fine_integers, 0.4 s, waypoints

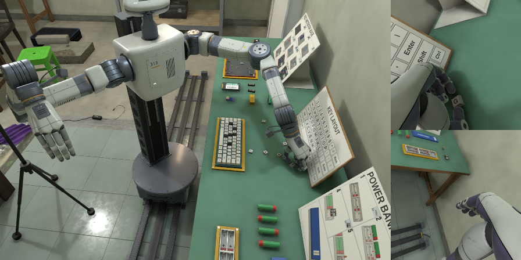R 383 -523 310, 0 0 -100, 100 0 0, 96, tips 15 -12 123, 21 106 124, 4 106 125, -13 107 122, -28 104 102. L 761 192 2, 0 0 -100, -100 5 0, 14, tips 17 -26 106, 17 -68 108, 6 -43 74, -10 -40 66, -22 -39 59. Camera 1094 -559 896, -58 44 -68, 62 78 -2
38314,-52250,30981,22209,22219,-5,9600,1493,-1203,12306,2112,10565,12424,394,10633,12532,-1255,10668,12163,-2814,10436,10223,76066,19244,198,21646,-22762,13,1410,1711,-2638,10615,1731,-6752,10765,622,-4344,7434,-982,-4008,6605,-2162,-3895,5932

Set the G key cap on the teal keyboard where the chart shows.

38318,-52241,30984,22205,22222,-2,9600,1492,-1200,12307,2113,10562,12425,393,10631,12533,-1256,10666,12164,-2815,10434,10224,76043,19260,-615,21658,-22755,27,1384,1677,-2639,10649,1678,-6767,10779,617,-4346,7384,-987,-4024,6578,-2116,-3901,5842
